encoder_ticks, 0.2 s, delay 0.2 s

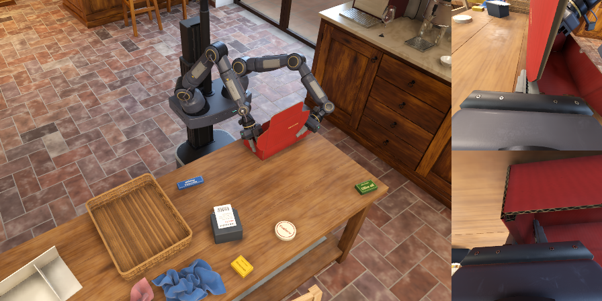R joints -47 49 -35 106 -27 8 46, 545 -58 785, 53 1 -85, -3 100 0, 27. L joints 22 62 9 57 39 81 62, 607 168 815, 1 -93 -37, -100 -2 3, 3. Torso joints 397. Base. Camera 1558 -955 2112, -58 40 -71, 57 82 0
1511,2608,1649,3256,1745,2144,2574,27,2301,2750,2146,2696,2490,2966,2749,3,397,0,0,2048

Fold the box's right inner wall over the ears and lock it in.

1517,2597,1645,3265,1740,2143,2566,13,2299,2748,2145,2697,2488,2964,2749,0,397,0,0,2048
